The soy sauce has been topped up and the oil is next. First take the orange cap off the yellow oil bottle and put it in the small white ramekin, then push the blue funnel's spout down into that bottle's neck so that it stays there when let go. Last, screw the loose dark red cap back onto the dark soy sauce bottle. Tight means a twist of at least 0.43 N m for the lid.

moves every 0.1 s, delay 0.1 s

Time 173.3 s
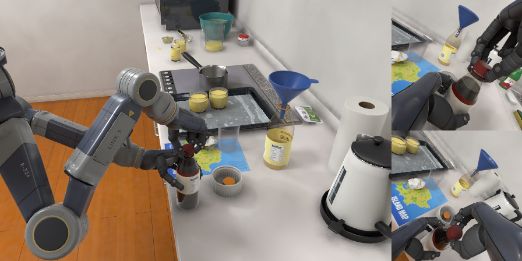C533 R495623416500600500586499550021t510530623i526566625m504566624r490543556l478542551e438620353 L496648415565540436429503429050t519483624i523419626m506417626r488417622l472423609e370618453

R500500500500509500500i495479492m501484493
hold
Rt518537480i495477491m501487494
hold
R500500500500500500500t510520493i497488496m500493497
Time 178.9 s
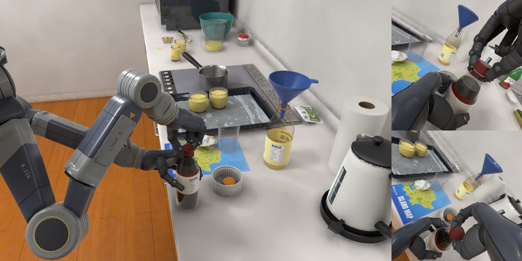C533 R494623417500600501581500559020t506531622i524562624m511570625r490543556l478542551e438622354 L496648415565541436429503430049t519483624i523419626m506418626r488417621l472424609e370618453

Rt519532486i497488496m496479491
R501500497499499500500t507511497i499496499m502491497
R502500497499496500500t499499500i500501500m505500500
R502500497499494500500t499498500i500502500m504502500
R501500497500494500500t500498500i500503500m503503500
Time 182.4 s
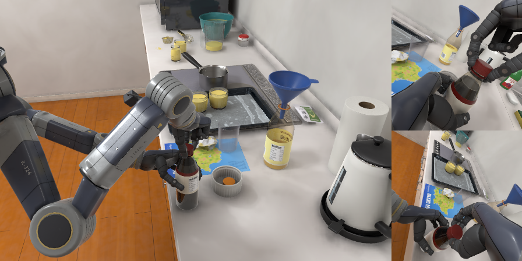C533 R495623416500600500544500590020t511531623i526566625m504566625r490541557l479540552e440619352 L495648415566541436430503429049t520483624i522419626m506418626r488417621l472424609e370618453

R500500500500528500500
R500499500500526500500t516544475m501474487r500502499
R500499499500516500500
R500499499500506500500t522544475
R499499499
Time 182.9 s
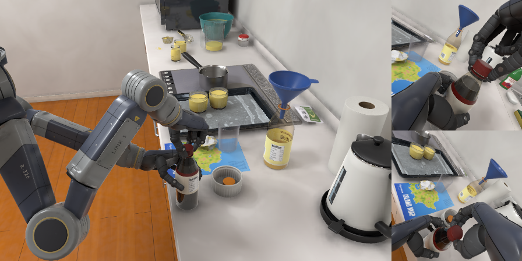C533 R495623416500600501575499566018t505531622i526563624m511567625r490543556l478541551e438622354 L495648415566541436429503429049t520483624i522420626m506418626r488417621l472424609e370618453

Rt522545473i494478490
hold
Rt522545473i493477490
Rt523546472m493473486
hold
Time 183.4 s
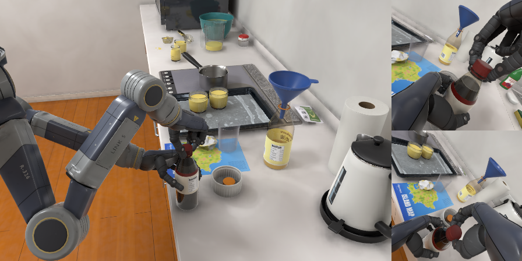C533 R495623416500600501575499566020t506531623i524565625m511567625r490543556l478541551e438622354 L495648415566541436430503429049t520483624i522420626m506418626r488417621l472424609e370618453

R499499499
Rt524547471i498476490m498475487
hold
hold
R499499500499506500500
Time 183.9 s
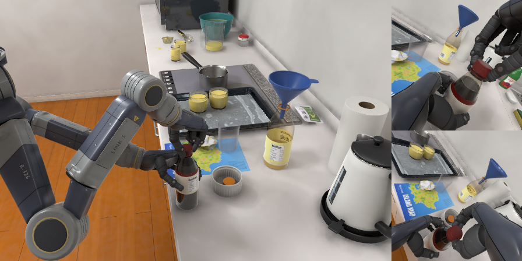C533 R494623416500600501574500567021t506530623i521566625m507566625r490543556l478541551e438622354 L495648415565540436429503430049t519483624i522420626m506418626r488417621l472424609e370618453

R498499501499509500500
R498499502500509500500e501499500
R498498502500509500500
hold
R498499501500503500500
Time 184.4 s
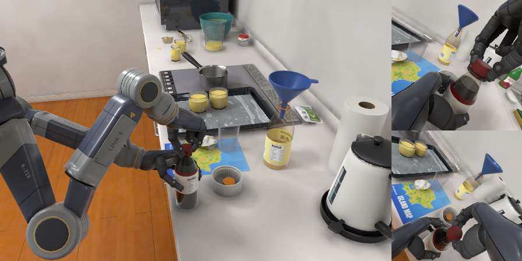C533 R494623417500600500581500558020t506530623i522566625m508566625r490543556l478541551e438622354 L495648415565540436429503430048t519483624i522420626m506418626r488417621l472423609e370618453

hold
Rm497474486
R499498501500503500500
R498499501500505500500
R498499502500506500500
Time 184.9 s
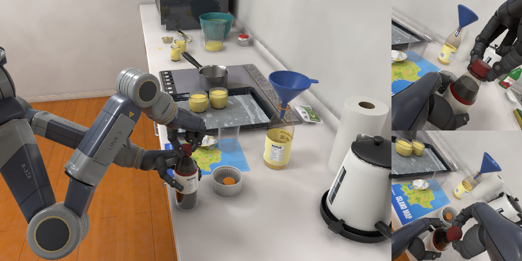C533 R494623417500600501583500556020t506530623i522566625m509566625r490543556l478541551e438622355 L495648415565540436429503430048t518483624i522421626m506418626r488417621l472423609e370618453

R498499502500505500500
R498499502
hold
hold
R499500500500500500500
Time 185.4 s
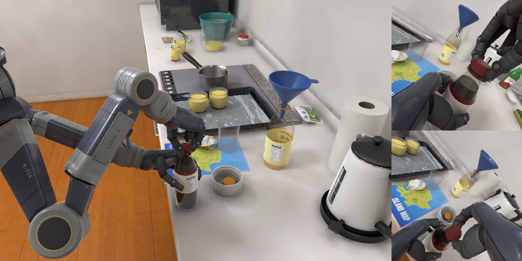C533 R494623417500600501585499552020t506531623i521566625m509566625r490543556l478541551e438622355 L495648415565540436429502430048t519483624i522421625m506419626r488417621l472423609e370618453

hold
hold
hold
R498499501500499500500t521541479i499478492m496477489
R498499501499497500500t510519494i500491497m498490496
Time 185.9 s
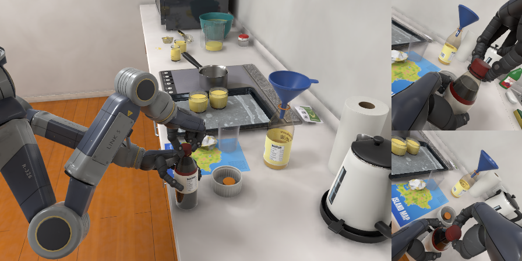C533 R494623417501600501585499553020t507531623i521566625m509565625r490543556l478541551e438622355 L495648415565540436429503430048t519483624i522421625m506419626r488417621l472423609e370618453

R498499501500496501500t500499500i500501500m501501500
R498499501500495501500t498498500i499501500m503505501
R498499500500495500500t499497500i499502500m501505501
R498500500500494500500t500496500i499502500m502505500
R499500500500494500500t504487500i500510500m501510500r500498504l500500502
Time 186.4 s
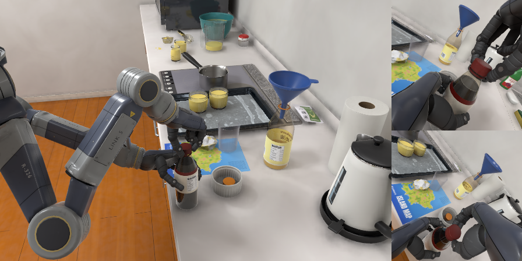C533 R494622417500600500580500560026t506528623i521570625m508569625r490543556l478541551e438622354 L495648415565541436430503429048t519483624i522421625m506419626r488417621l472423609e370618453

R499500500500495500500t507485501i501512500m500513500l500499503
R499500500500495500500t506491501i502507500m499506500r500498507l500498506
R500498500500495500500t504497501m498501500
R500493500500496500500i501498500l500500503
R499488500500497500500t502501500r500500502l501500502
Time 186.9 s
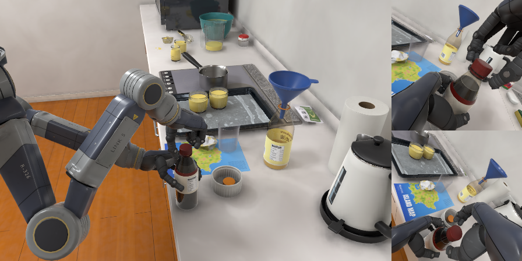C533 R494622417500600500574500568050t514515624i523580625m507579625r490540563l478539557e439621353 L495648415566541437430503429048t519483624i522421625m506419626r488417621l472423609e370618453

R499483500500496500500r500500502
R499479500500496500500
R499481500500497500500r500500501l500500501
R499485500500497500500e509488496
R499492500
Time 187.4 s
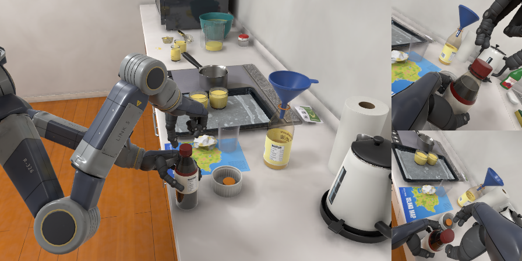C533 R494613417500600500569500572048t515516624i523579625m506578625r490540565l479539559e445614352 L495648415566541437430503429048t519483624i522421625m506419626r488417621l472423609e370618453

hold
hold
hold
hold
R500500500
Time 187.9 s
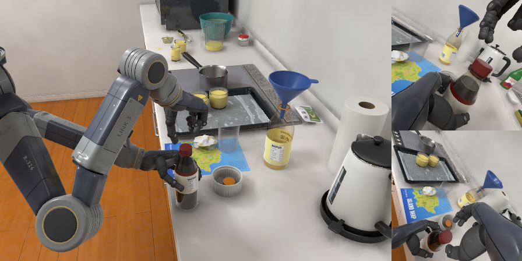C533 R494611417500600500568500573048t515516624i523579625m506578625r490540566l479539559e445613352 L495648415566541437430503429048t519483624i522421625m506419626r488417621l472423609e370618453

hold
R500500500
hold
hold
R499492499t500495500i500504500m500504500 L496510503
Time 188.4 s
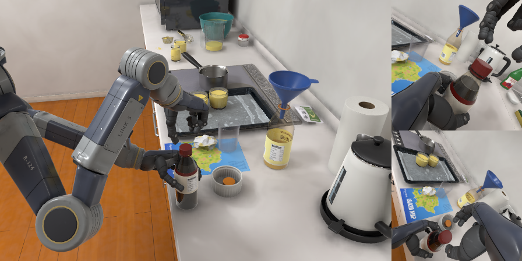C533 R494611417500600500568500573048t515516624i523579625m506578625r490540566l479539559e445613352 L495648415566541437430503429048t519483624i522421625m506419626r488417621l472423609e370618453

R501483498501501499500 L496507503
R512477492503505495500t500489500i500510500m500510500 L497504503
R523473483506509491500t500492500 L496500502t500466490i499520496m499512497r500505500
R533474475509513487500m500506500e494499492 L496498501t500488498i500507499m500504499r500502500l501500500
R540477470511515485500e491510500 L497496501t501501500i500499500m501499500r500499500l501499500
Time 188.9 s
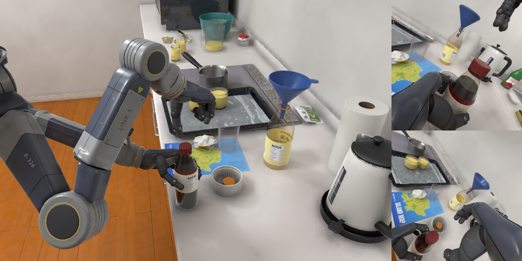C533 R503601412510599506575488566068t515505624i523589625m506588625r490540566l479539559e447610349 L495648416565542437430501429048t518483624i522421625m505419626r488417621l471424609e370618455

R543479468511516484500e492517509 L498496501499500501500t501502500i500498500m501498500r500498500l500497500
R541480470510517484500e492515509 Lt501502500i500497500m500497500r501496500l500496500
R534484476509514486500e493510505 Lt501503500i500496500m500496500r501495500l500495500
R525488482507510489500 Lt499513500i500489500m499489500r500489500l500487499
R513493490503506494500 Lt497523499i499482500m499482500r499484500l500483497
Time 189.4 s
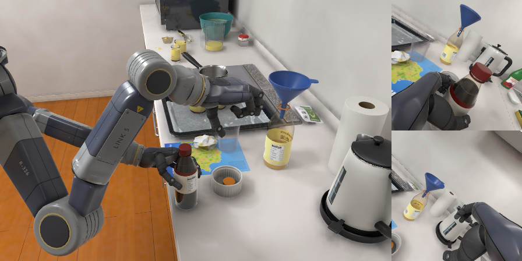C533 R526590397539590518582457538070t515505624i523589625m506589625r490540566l479539559e443616353 L495647416565542437430500428059t519489624i522416625m505414626r489412621l472418609e370618456

R503498497501502498500 L498499500m499483499r499484500l500484495
Lt498510499i499491499m499492499r499491500l500491496
Li500498500m499499500r500499500
L498499500t499499501i500499500r500503500
Lm500501500l500497499
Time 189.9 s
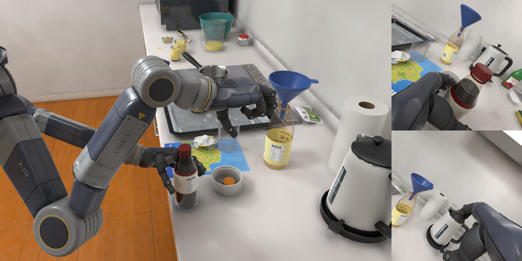C533 R528589396543588518581453534070t515505624i523589625m506589625r490540566l479539559e443616353 L495647416565542437430500428096t516509623i521398625m504397625r487395622l472401605e370618456

hold
L497498501
L494496505t500499500
L489493509
L485490514
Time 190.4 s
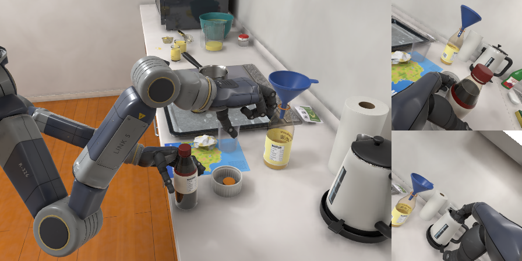C533 R528589396543588518581453534070t515505624i523589625m506589625r490540566l479539559e443616353 L493646418565542437430500428095t515508624i521398625m504398625r488398622l472399604e368620459

L481488517
L479484519
L478480520e484506527
L475472523e483504530
L472465526e481503530
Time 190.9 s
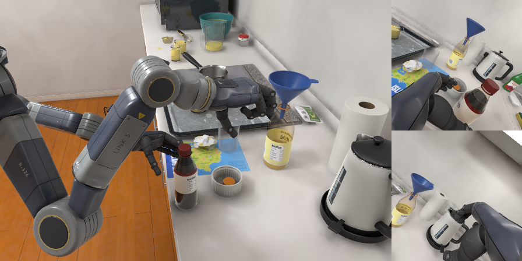C533 R528589396543588518581453534070t515505624i523589625m506589625r490540566l479539559e443616353 L484639427565542437430500428095t515508624i521398625m504398625r488398622l472399604e360624470

L470461527e481501529
L471463526e483499526
L476469522
L482476516
L490486508
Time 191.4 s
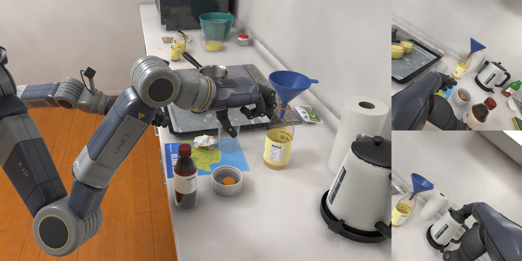C533 R528589396543588518581453534070t515505624i523589625m506589625r490540566l479539559e443617353 L468619442565542437430500428095t515508624i521398625m504398625r488398622l472399604e349625486

hold
hold
hold
hold
hold
R497498500 L499499501
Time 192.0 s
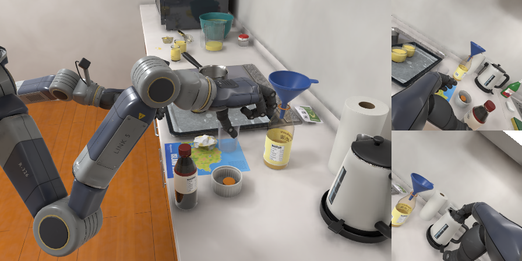C533 R528589396543588518581453534070t515505624i523589625m506589625r490540566l479539559e443617353 L467616443565542437430500428095t515508624i521398625m504398625r488398622l472399604e349625486

R497498500
R497498500 L499500501
hold
hold
hold
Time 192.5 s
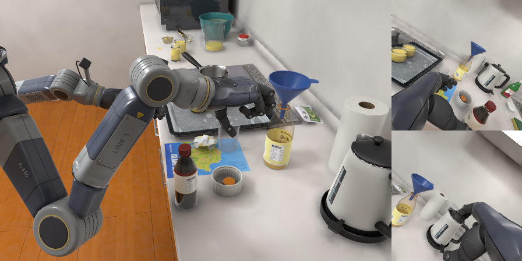C533 R528589396543588518581453534070t515505624i523589625m506589625r490540566l479539559e443616353 L467617443565542437430500428095t515508624i521398625m504398625r488398622l472399604e349625486

hold
hold
hold
hold
hold
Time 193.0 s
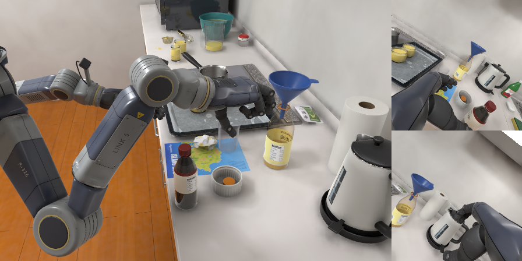C533 R528589396543588518581453534070t515505624i523589625m506589625r490540566l479539559e443616353 L467617443565542437430500428095t515508624i521398625m504398625r488398622l472399604e349625486

done
